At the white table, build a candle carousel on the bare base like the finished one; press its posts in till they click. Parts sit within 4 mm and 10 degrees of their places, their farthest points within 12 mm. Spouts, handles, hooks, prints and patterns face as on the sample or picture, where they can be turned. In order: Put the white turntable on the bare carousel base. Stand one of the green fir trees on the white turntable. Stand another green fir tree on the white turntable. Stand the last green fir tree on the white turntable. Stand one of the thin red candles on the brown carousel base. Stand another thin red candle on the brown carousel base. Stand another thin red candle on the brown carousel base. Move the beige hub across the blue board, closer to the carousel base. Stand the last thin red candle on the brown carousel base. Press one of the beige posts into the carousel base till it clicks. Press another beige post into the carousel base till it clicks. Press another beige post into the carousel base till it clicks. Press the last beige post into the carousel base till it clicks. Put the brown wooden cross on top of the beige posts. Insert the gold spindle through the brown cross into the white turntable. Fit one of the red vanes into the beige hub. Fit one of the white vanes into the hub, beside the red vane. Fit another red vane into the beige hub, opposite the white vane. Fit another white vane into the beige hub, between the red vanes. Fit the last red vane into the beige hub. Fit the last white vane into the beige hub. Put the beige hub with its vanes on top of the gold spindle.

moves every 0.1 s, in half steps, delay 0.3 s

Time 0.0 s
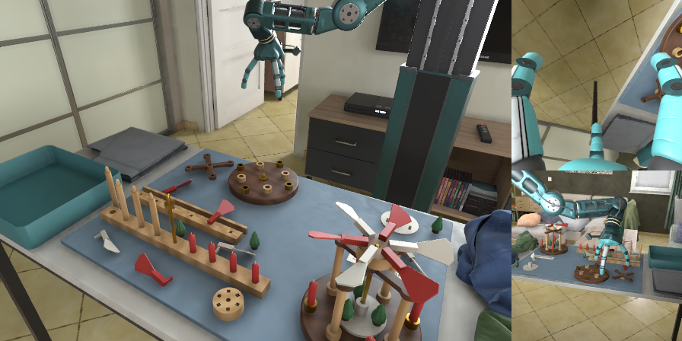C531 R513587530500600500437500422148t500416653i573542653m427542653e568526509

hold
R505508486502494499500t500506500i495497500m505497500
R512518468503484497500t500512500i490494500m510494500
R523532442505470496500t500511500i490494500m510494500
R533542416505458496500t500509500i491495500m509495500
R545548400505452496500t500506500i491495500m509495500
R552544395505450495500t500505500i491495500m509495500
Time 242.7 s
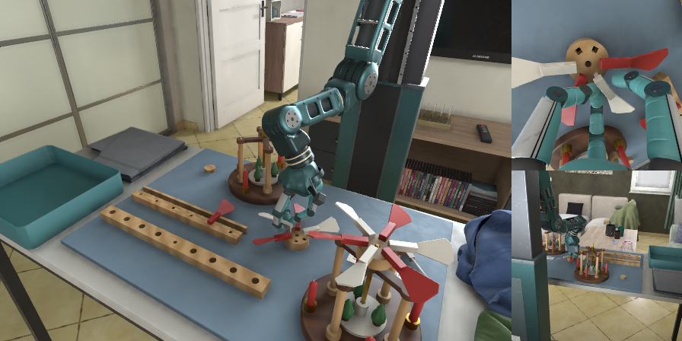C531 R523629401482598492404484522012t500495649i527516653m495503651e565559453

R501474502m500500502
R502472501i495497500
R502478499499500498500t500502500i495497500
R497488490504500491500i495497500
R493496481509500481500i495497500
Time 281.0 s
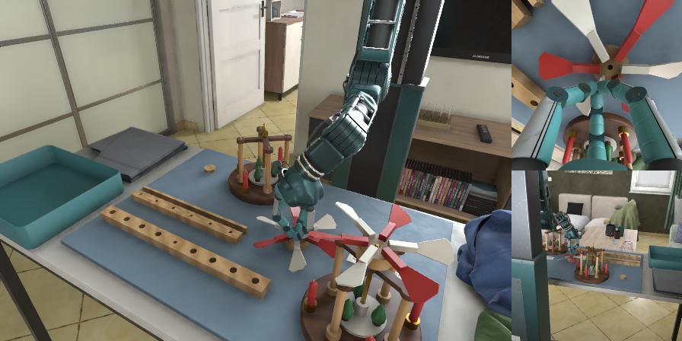C531 R526625387499600499600501494000t500493651i507504651m493504651e572558446

R501524502t500500499i500500501m500500501
R501530504t500498500i503502502m497501502
R501534504
R503532503
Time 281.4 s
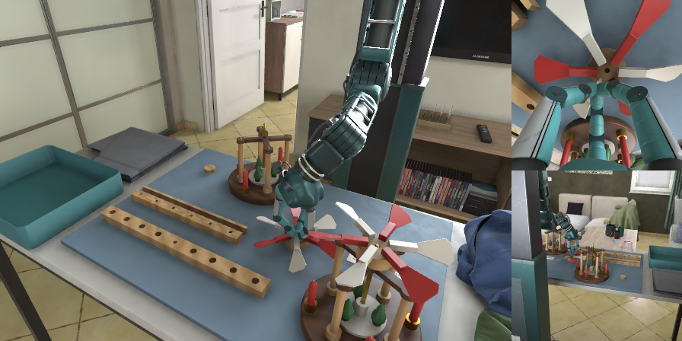C531 R526626387499600499600501494000t500493651i506503648m494503649e571558445

hold
R504530505t500501500
hold
Ri503502503m497502503
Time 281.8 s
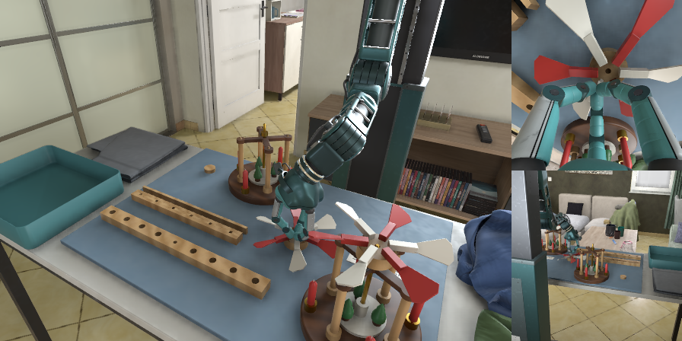C531 R526626387499600499600501494000t500491651i507504648m494504648e571558445

hold
Rt500502500
R503526503m497502503
R501518504502500499500
R501508502t500512494i490494495m510494495
R500498500500500500500t500523485i477487482m524486482
R499494498t500529478i468482470m532482470
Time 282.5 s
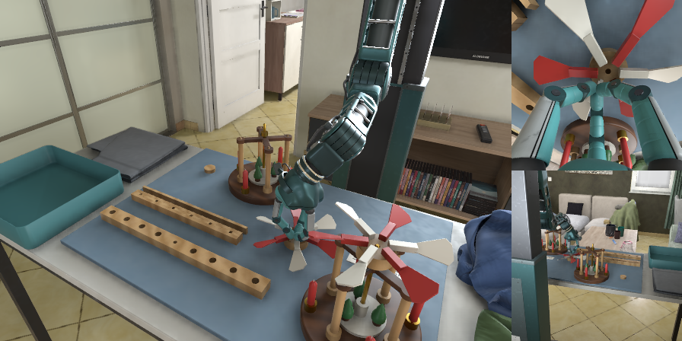C531 R526626387499600499600501494000t500491652i507504647m493504648e571558445

Rm532482470
Ri469482471m532482470
Ri468482471
R500500500m532481470
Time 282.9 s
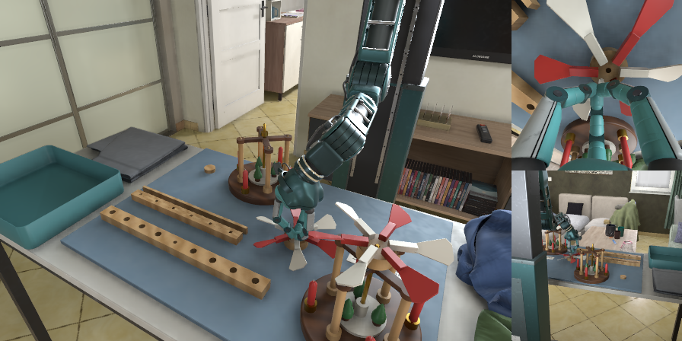C531 R526626387499600499600501494000t500494650i505503647m495503648e572558446

Rt500528479m533481470
R501504502i468481470
R504508505502500499500t500527480i468482471m532481470
R504512505t500522485i474485479m526485478
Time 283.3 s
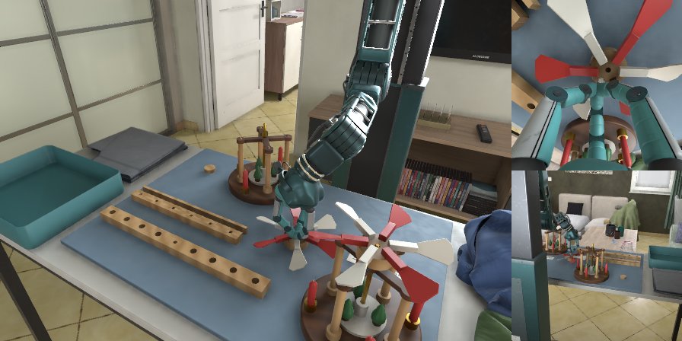C531 R526626387499600499600501494000t500494650i505503648m495503649e572558446

R501516504t500516489i481489486m520489485
R501522504t500510493i488493492m512493492
R501528504t500515490i482490487m518490487
R501528504t500526481i470483473m530483473
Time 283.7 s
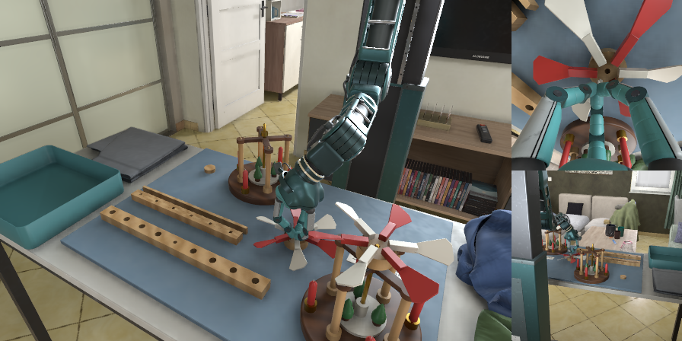C531 R526626387499600499600501494000t500493651i505503649m495503649e572558446

Rt500528479i468481471m532481471
hold
Rm533481471
Ri467481471
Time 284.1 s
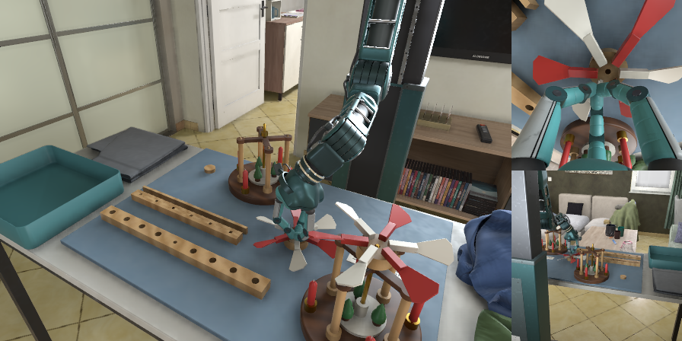C531 R526627387499600499600501495000t500494650i505503648m495503648e571558445

R502532506
R502538506t500528479
R504540505
Rm534481471
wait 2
R502542506
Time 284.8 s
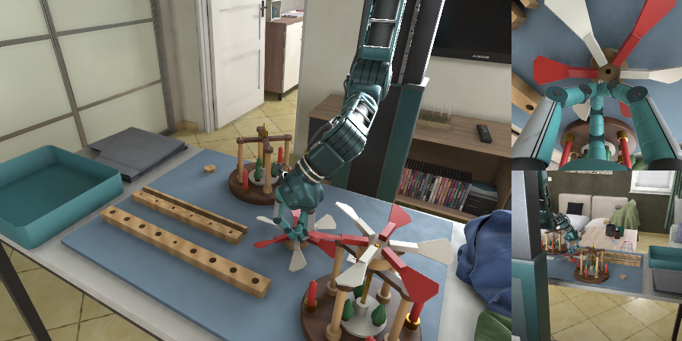C531 R526627387499600498600501495000t500494650i505503648m495503648e571558445

hold
hold
R504530505
R504520505
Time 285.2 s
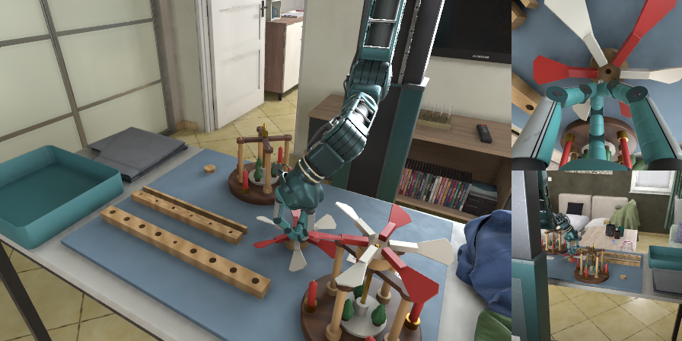C531 R526627387499600498600501495000t500494650i505503648m495503648e571558445

R502510506i466481470m534481470
R502502506
R504500505
R504502505m534480468
